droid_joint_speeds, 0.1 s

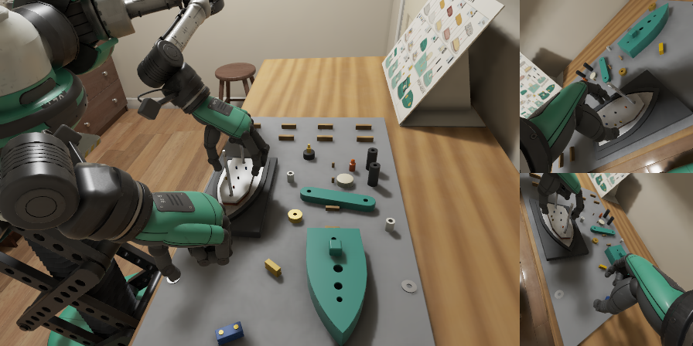R joints 103 81 -94 121 95 -54 -1, 461 -233 101, -3 4 -100, 76 65 0, 35, tips 15 11 125, 15 78 126, 6 43 74, -10 40 66, -22 39 60. L joints 106 31 -102 123 54 -84 95, 447 12 67, 1 3 -100, -100 2 -1, 60, tips 15 -9 125, 24 -83 126, 6 -84 126, -10 -43 56, -22 -42 51. Torso joints 229. Base. Camera 615 -493 442, -19 78 -60, 98 18 -9

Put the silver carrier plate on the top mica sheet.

[-0.09, -0.05, -0.05, -0.35, 0.02, 0.15, 0.01, 0.67, 0.000, 0.026, -0.004, 0.005, -0.071, -0.011, 0.000, -0.002, -0.013, 0.000, 0.005, -0.009, 0.000, 0.000, 0.000, 0.35, 0.39, 0.14, 0.21, 0.41, 0.19, -0.47, 0.34, 0.000, 0.000, 0.000, 0.000, 0.000, 0.000, 0.000, 0.000, 0.000, 0.000, 0.003, 0.018, -0.004, 0.002, 0.017, -0.002, 0.000, 0.000, 0.00]
